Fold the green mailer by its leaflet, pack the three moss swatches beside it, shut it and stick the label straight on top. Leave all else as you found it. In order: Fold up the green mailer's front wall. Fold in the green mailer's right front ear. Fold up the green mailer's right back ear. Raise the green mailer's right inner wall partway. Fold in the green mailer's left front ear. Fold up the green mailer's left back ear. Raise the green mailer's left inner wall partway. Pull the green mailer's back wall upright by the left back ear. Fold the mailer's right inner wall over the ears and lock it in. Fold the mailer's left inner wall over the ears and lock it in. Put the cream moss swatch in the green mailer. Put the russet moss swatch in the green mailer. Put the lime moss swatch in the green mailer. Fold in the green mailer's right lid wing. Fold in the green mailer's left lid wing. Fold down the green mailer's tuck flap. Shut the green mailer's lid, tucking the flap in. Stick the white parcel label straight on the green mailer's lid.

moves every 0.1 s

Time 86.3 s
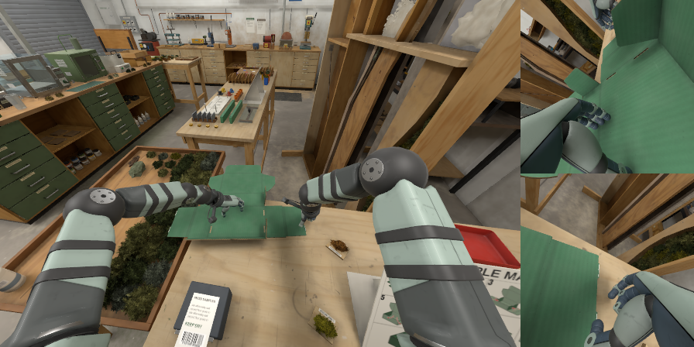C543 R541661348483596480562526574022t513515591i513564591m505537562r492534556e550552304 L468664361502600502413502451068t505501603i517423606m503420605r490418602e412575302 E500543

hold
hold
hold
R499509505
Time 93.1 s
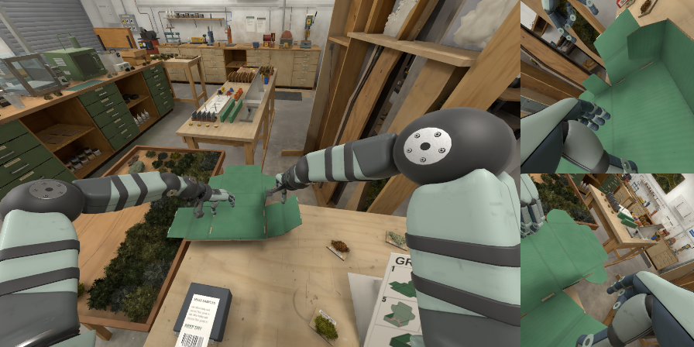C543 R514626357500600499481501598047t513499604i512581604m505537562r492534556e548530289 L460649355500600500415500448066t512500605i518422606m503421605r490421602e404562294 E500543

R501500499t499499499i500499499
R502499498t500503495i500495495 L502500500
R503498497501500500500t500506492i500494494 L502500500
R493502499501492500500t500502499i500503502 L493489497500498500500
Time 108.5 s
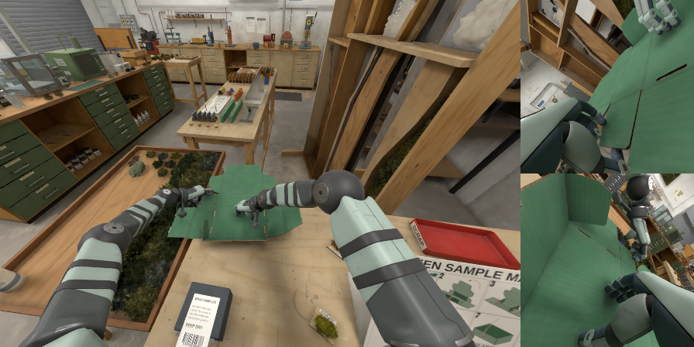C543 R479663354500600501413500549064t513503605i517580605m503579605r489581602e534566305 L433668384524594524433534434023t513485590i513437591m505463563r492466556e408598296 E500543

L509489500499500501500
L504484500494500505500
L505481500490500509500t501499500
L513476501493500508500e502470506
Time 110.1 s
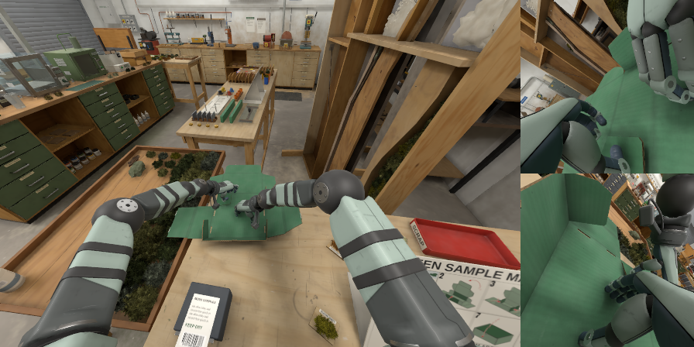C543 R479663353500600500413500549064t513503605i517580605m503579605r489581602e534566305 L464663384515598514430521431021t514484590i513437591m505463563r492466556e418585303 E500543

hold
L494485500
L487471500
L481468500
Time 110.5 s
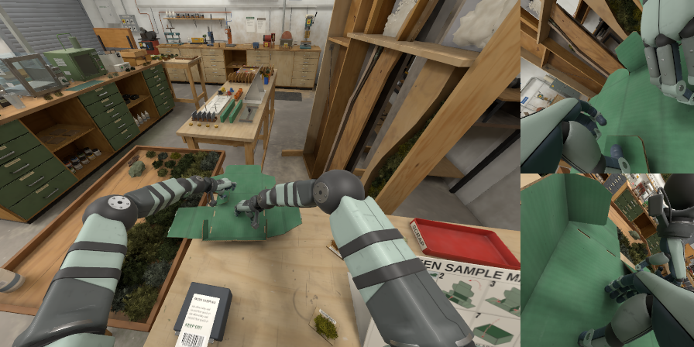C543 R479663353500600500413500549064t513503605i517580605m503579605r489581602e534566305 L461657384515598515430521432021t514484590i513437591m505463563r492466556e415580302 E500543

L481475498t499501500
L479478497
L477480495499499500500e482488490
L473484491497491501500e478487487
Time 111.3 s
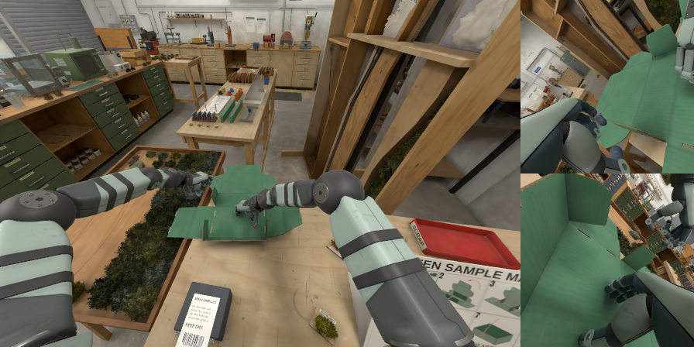C543 R479663354500600501413500549064t513503605i517580605m503579605r489581602e534566305 L437643376508599509451512414022t513484590i513437591m505463563r492466556e398566291 E500543

L464492480493478504500
L467494479493478503500
L469496479493478503500
L473502479490476501500
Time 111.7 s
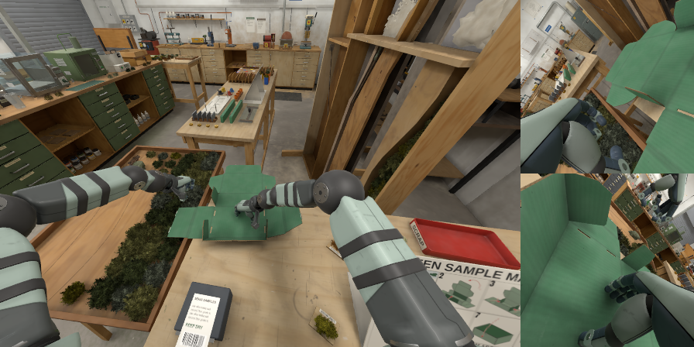C543 R479663354500600501413500549064t513503605i517580605m503579605r489581602e534566305 L422640367501600501481501402022t513484590i513437591m505463563r492466556e392560285 E500543

L477507479487473498500
L481512478486471496500
L483514478486471496500
L484516477486471497500
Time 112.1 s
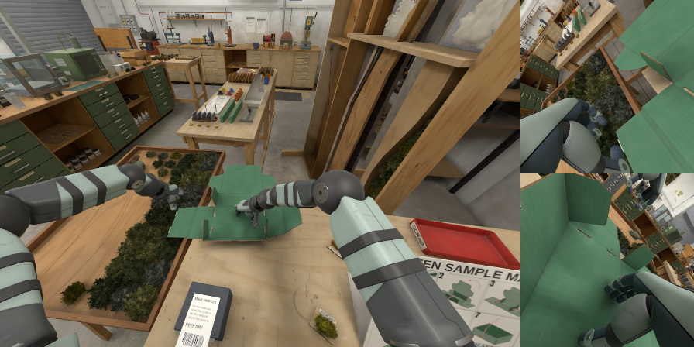C543 R479663354500600500413500549064t513503605i517580605m503579605r489581602e534566305 L413644357509598484521482404022t513484590i513437591m505463563r492466556e392559284 E500543

L484517478486471497500
L485519480486471496500e505513509
L487523482487472496500
L491529487492482498500
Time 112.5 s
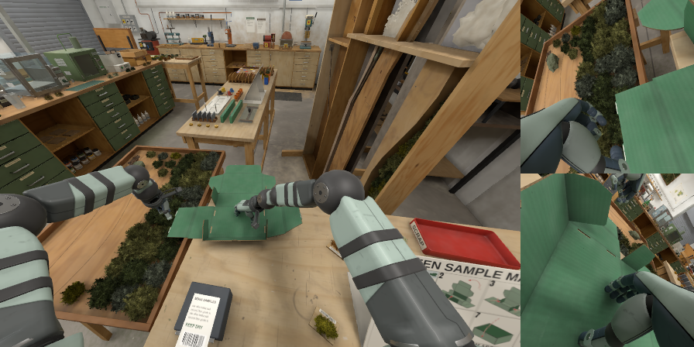C543 R479663354500600500413500549064t513503605i517580605m503579605r489581602e534566305 L406652348524593471556463426022t513484590i513437591m505463563r492466556e394563287 E500543

L495531492
L498521496
hold
hold
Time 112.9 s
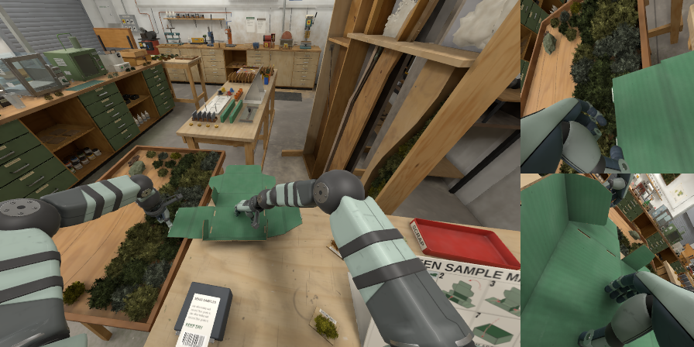C543 R479663354500600501413500549064t513503605i517580605m503579605r489581602e534566305 L405661346526592470560461430022t513484590i513437591m505463563r492466556e394568289 E500543

hold
hold
L500511504
L499521508500501501500
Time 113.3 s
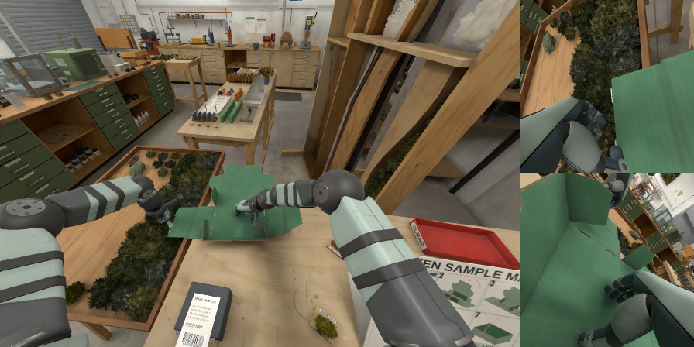C543 R479663354500600501413500549064t513503605i517580605m503579605r489581602e534566305 L405664347526592470560461430022t513484590i513437591m505463563r492466556e395568289 E500543

L501519506
L506510503
L513503500
L518500499
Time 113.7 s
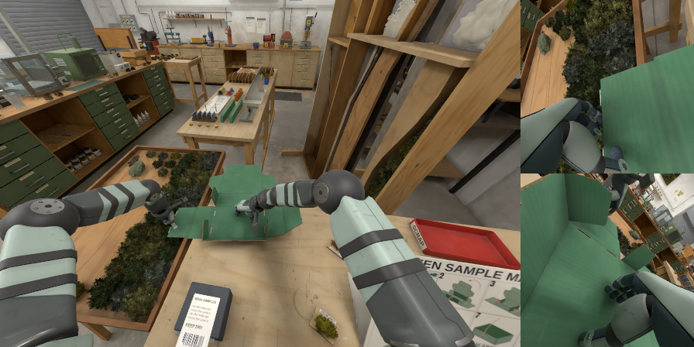C543 R479663354500600501413500549064t513503605i517580605m503579605r489581602e534566305 L408668348525592470559461430022t513484590i513437591m505463563r492466556e398572292 E500543

L514493500
L508487501501500500500
L506478500506500504500
L509470499510500509500
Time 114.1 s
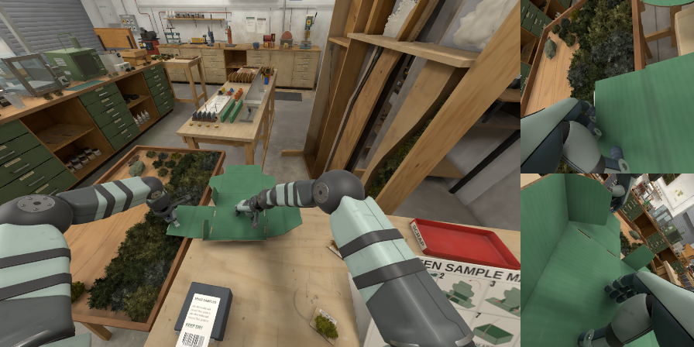C543 R479663354500600501413500549064t513502605i517580605m503579605r489581602e535566305 L411662348521595475561467428022t513484590i513436592m505463563r492466556e398568291 E500543

L515461499508501507500i500501500
L521456500
L528456501e508479500
L535459501500500500500e513482504
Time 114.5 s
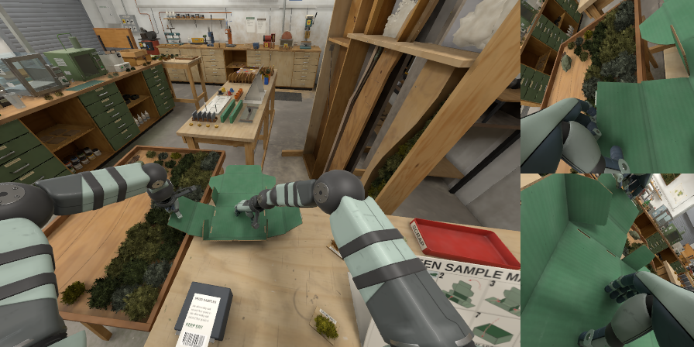C543 R479663354500600501413500549064t513503605i517580605m503579605r489581602e535566305 L419644348517597480562474426023t513484590i513435592m505464562r492466556e398558289 E500543

L540465501i500503499
L542472501i501504498
L544479501
L545485501i501504499e531483511
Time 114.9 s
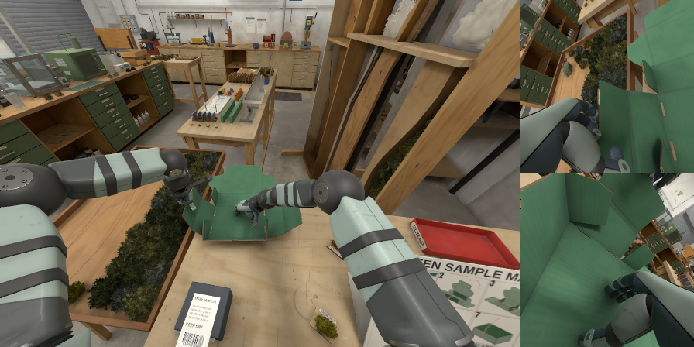C543 R479663354500600501413500549064t513503605i517580605m503579605r489581602e534566305 L435633348517597480562474426022t513485590i514437591m505464561r492466556e406551293 E500543

L541491500e531486510
L535496500e527490508
L521499500i500501500e516495505
hold
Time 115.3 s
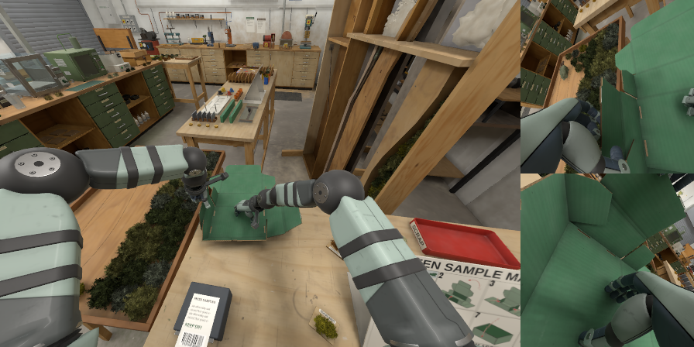C543 R478663354500600500413500549064t513503605i517580605m503580605r489581602e534566305 L446632348516597480562474426021t513485590i514439591m505463562r492466556e417546296 E500543

Li500499500
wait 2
Li499499500
L502501500
hold
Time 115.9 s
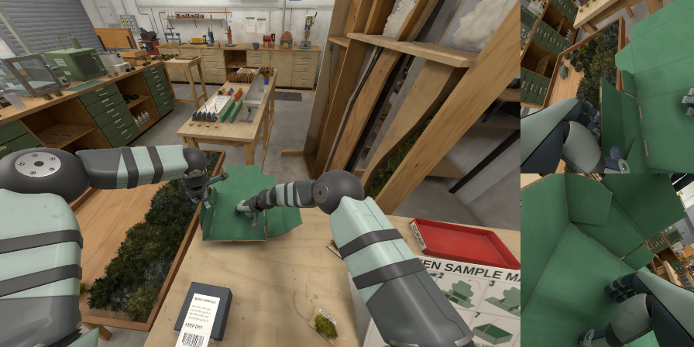C543 R479663354500600500413500549064t513503605i517580605m503579605r489581602e534566305 L446632348517597480562474426022t513484590i514437591m505463562r492466556e417546296 E500543

hold
hold
R505515496 L482502498500499500500
R505517496 L462504496
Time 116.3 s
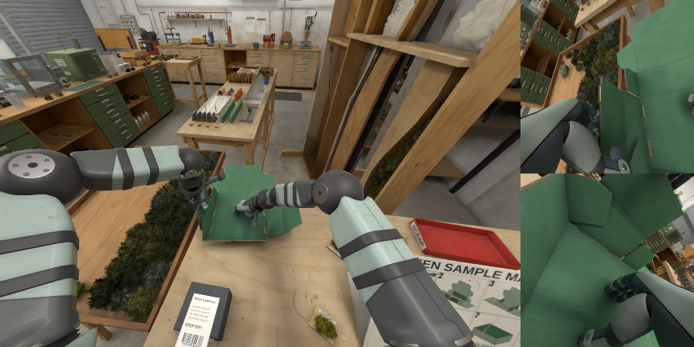C543 R478663354500600500413500549064t513503605i517580605m503579605r489581602e533566305 L441632348517597480563474427022t513485590i514437591m505463563r492466556e414547295 E500543

R505518495 L451506496500499500500
R506519495 L453505498
L460494500
R507519495 L470482501
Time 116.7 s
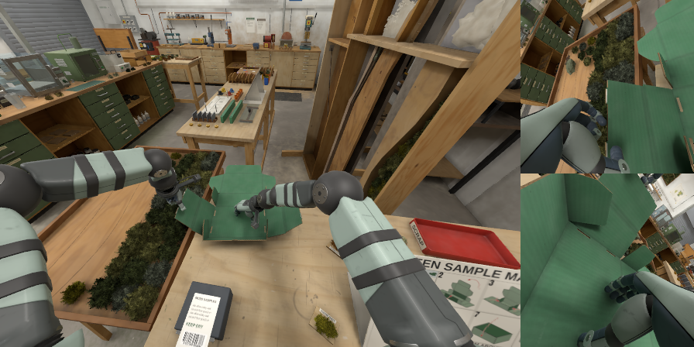C543 R479664354500600501413500549065t513502605i517580605m503578605r489581602e534567306 L423632347517596480563474427022t513485590i514437591m505463563r492466556e403548289 E500543

L484484501
L496493501
hold
hold
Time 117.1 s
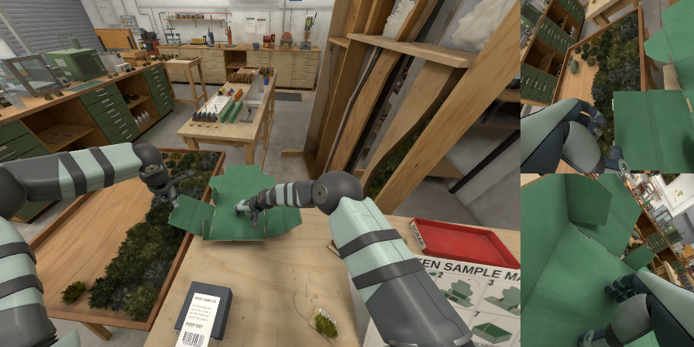C543 R478663354500600501413500549065t513502605i517580605m503578604r489581602e534567306 L420628347517597480563474427022t513485590i514437591m505463563r492466556e401546286 E500543

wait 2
Lt500500501i500499502
Lt501504507i500493509m500500510r500501504
Lt502513513i501484514m499491527r499499521
Lt500521512i503480511m498467539r498477542
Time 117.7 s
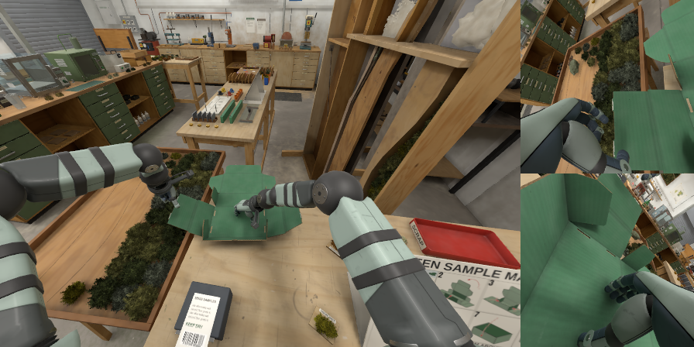C543 R479663354500600501413500549065t513502605i517580605m503578604r489581602e534567306 L420628347517597480563474427038t514493601i514424604m504460582r491468570e401546286 E500543

Lt501521506i504485504m499450531r498454540
Lt498513500m500463515r499447523
Lt499506499i502496499m500478501r500469506
Lm500490499r500486499
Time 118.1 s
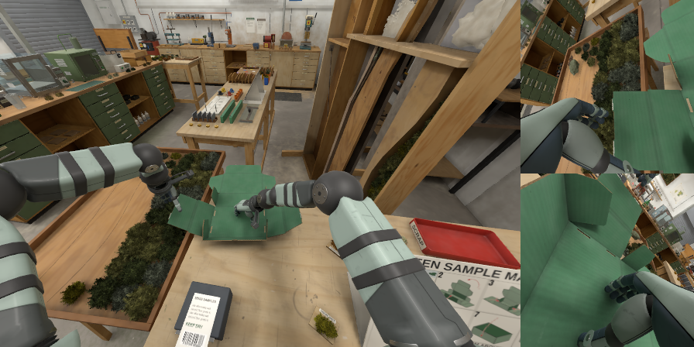C543 R479663354500600501413500549065t513502605i517580605m503578604r489581602e534567306 L420628347517597480563474427081t513510603i517413605m504415605r490416603e401546286 E500543

Lr500493499
hold
L503500506501508501500t500497501i500504501m500506500r500502499
L506499515504522501500t500494501i500508501m500510500r500508499
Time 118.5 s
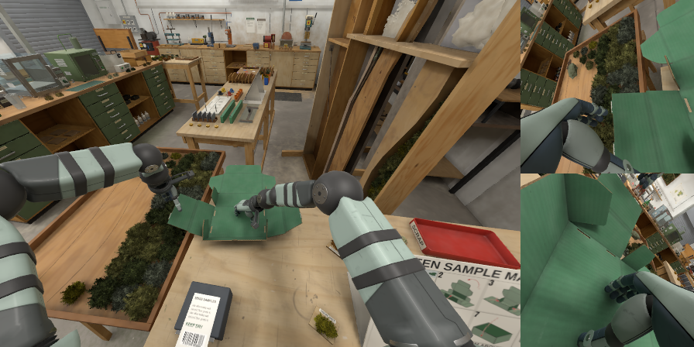C543 R479663354500600501413500549065t513502605i517580605m503578604r489581602e534567306 L420628349515597480557475422081t513509604i518414605m504415605r490414602e401546286 E500543

L509498522506532501500t500491501i500511501m500512500r500511500e493506497
L509498525506535501500t500489500i500510500m500511500r500511500e493508498
L510498525506536502500t499489500i500510500m500511500r500511500e495507500
L510498524506536502500t499489500i500510500m500511500r500511500
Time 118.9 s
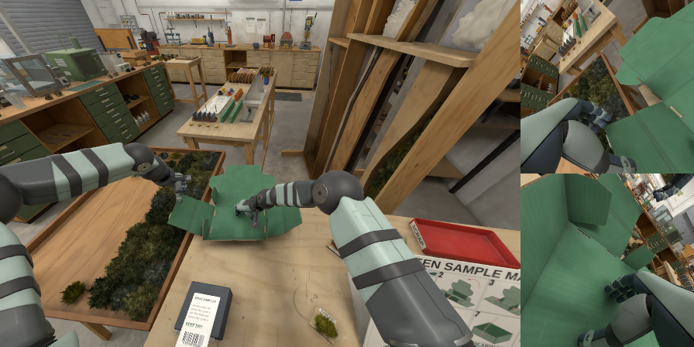C543 R479663354500600501413500549065t513502605i517580605m503578604r489581602e534566306 L424627359504599484511484402055t513496605i518427606m504429605r490428602e398548285 E500543

L511499524506536501500t500489500i500511500m500511500r500511500
L511500524506535501500t500489500i500510500m500505500r500505500
L514504522507535502500t500495500i500504500m500505500r500505500
L517507521508536502500t500497500i500503500r500504500
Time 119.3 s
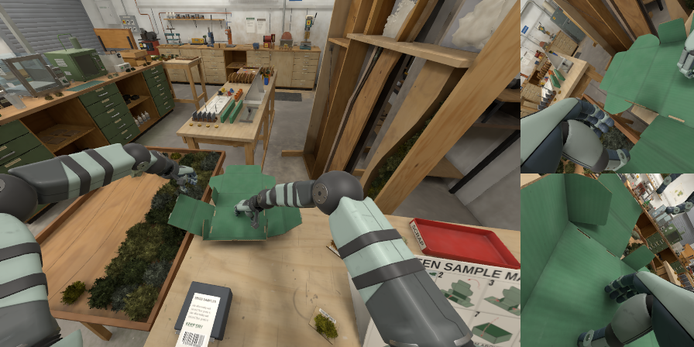C543 R479663354500600501413500549065t513502605i517580605m503578604r489581602e534566306 L429628368496600493461492408036t512486605i518437606m504437605r490436602e399551288 E500543

L520511520509536502500t501500500m499500500
L521513519509536502500t501492499i500506499m500502500
L522515519508536502500t500499500i500501500m500501500
L523515519508536502500t500498500i500501500
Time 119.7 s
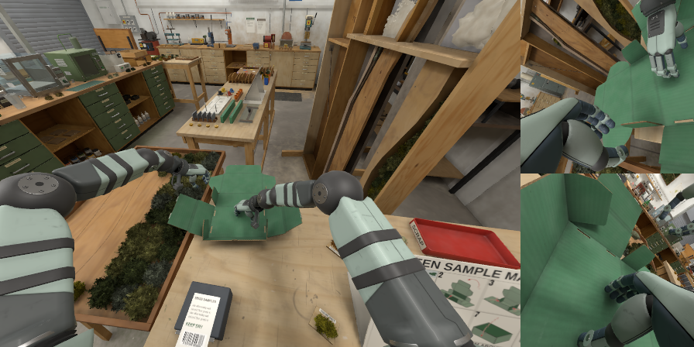C543 R479663354500600501413500549065t513502605i517580605m503578604r489581602e534566306 L437633377495600508420501440030t513482604i518440605m503439605r490439602e405557294 E500543

L523515519509536502500t499501500i500498500
L522515519509536502500
L517512515507528501500
L510506507503514500500
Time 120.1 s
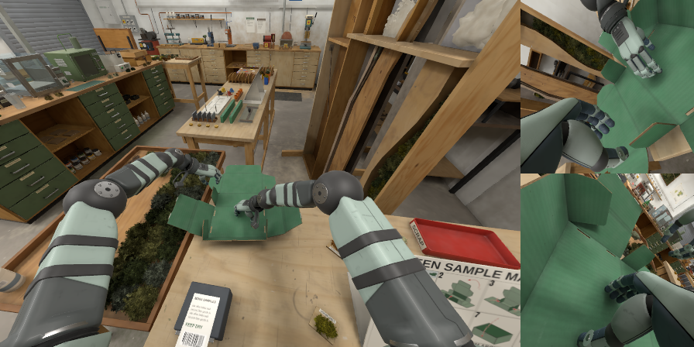C543 R478663354500600501413500549065t513502605i517580605m503578604r489581602e534566305 L445639383500598521402504481031t512482604i518439605m503439605r490439602e416570303 E500543

hold
hold
hold
hold
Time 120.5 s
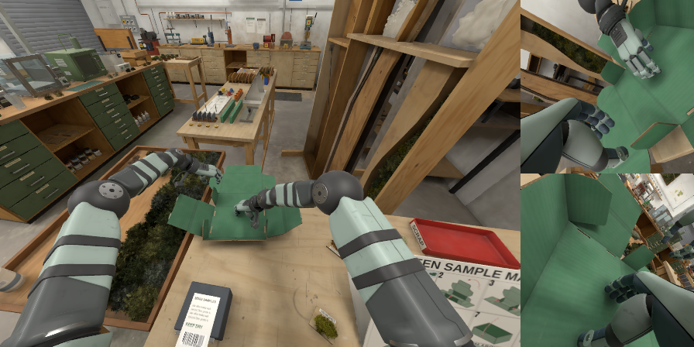C543 R479663354500600501413500549065t513502605i517580605m503578604r489581602e534566305 L445639383500598521402504482031t512482604i518439605m503439605r490439602e417571303 E500543

L501510500
L502520498
L502525497
L502525497
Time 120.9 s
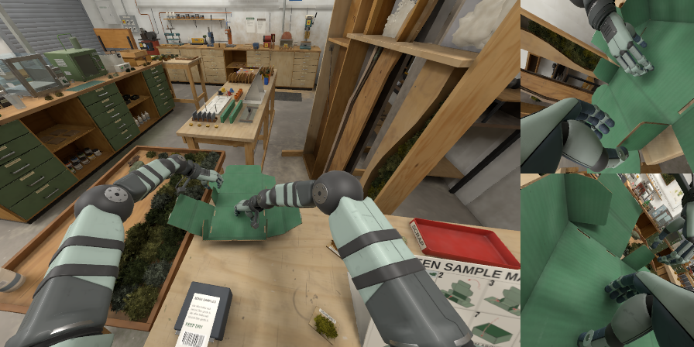C543 R478663354500600501413500549065t513502605i517580605m503578604r489581602e534566305 L445646382500598521402504482031t512482604i518439605m503439605r490439602e417574304 E500543

L502525498
L502523498
L502515498500500501500
hold
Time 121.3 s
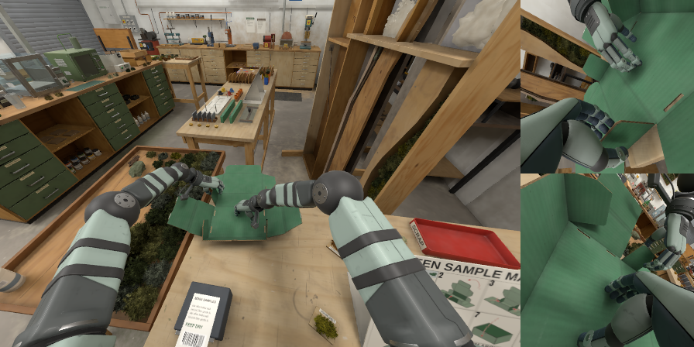C543 R478663354500600501413500549065t513502605i517580605m503578604r489581602e534566305 L446654381500598521402504482031t512482604i518439605m503439605r490439602e418580304 E500543

hold
Lt500499500i500501500m500502500r500502500
Lt500495500i500504500m500505500r500505500
Lr500505500
Lt500496500i500504500m500505500r500505500
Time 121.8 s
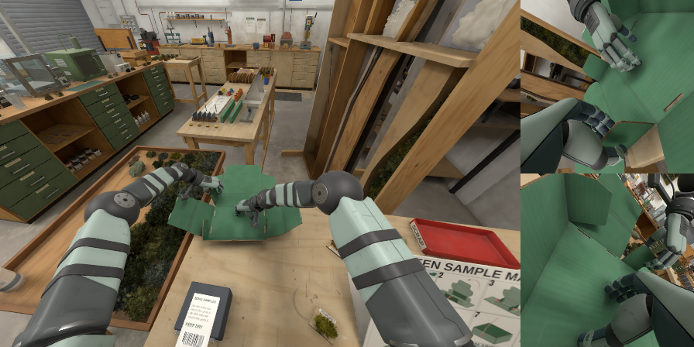C543 R478663354500600501413500549065t513502605i517580605m503578604r489581602e534566305 L446654381500598521402503482024t513479604i518442605m503443605r490443602e418580304 E500543

Lt500496500i500504500m500505500r500505500
Lt500496500i500504500m500505500r500505500
Li500504500m500505500r500505500
Lt500496500i500504500m500505500r500505500
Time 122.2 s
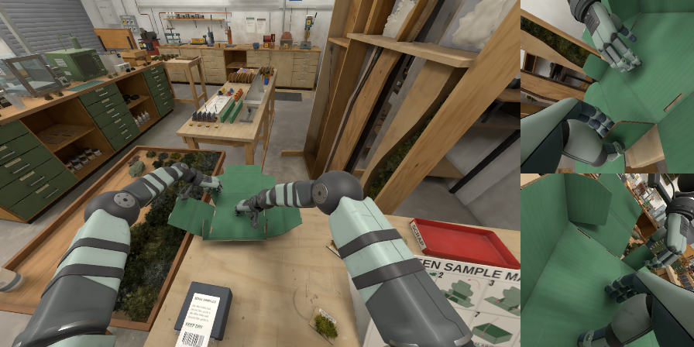C543 R478663354500600501413500549065t513502605i517580605m503578604r489581602e534566305 L446654381500598521402504482015t513475604i518447605m503449605r490449602e418580304 E500543

Lt500496500i500505500m500505500r500505500
Lt500496500i500505500m500505500r500505500
Lt500496500i500505500m500505500r500505500
Lt500496500i500505500m500505500r500505500
